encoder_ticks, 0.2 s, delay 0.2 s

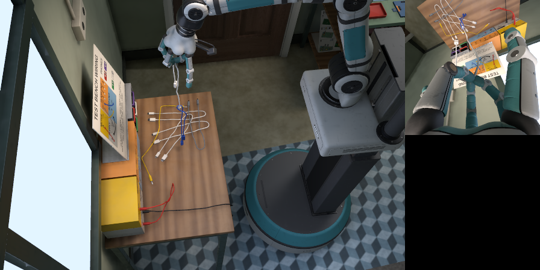R joints 6 10 92 0 59 -19, 640 -62 1370, 31 -3 -95, 93 23 30, 0, tips 0 -7 133, 89 -29 145, 5 4 134, -6 2 134, -100 -32 140. Torso joints 849. Base. Camera 628 781 2360, -5 -49 -87, -99 11 0
2119,2160,3099,2049,2723,1830,0,0,-7,133,89,-29,145,5,4,134,-6,2,134,-100,-32,140,849,0,0,2048

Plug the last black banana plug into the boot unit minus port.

2120,2161,3099,2051,2723,1829,1,0,7,121,89,-29,145,-5,-7,123,5,-8,123,-100,-32,140,849,0,0,2048
